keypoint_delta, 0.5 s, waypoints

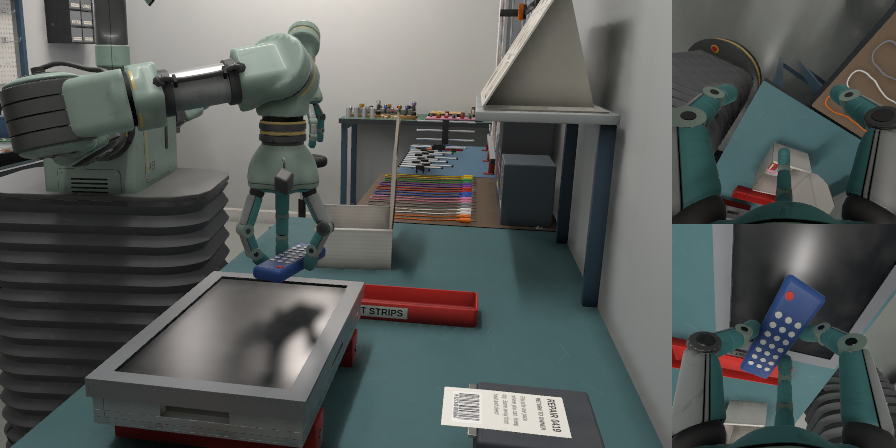R -67 263 886, 0 100 -1, -91 0 42, 46, tips 0 -38 147, 24 14 145, -23 14 145. L -79 212 1734, 0 100 0, 61 0 79, 112, tips 0 64 147, 55 -32 146, -55 -31 147. Base. Camera 404, 0 24 97, 100 -1 0

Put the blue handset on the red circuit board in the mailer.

R543499700488500516511500488t500519494i500489498m502487497 L500500501503500503497501496t500500500i500500500m500500500 B500500500
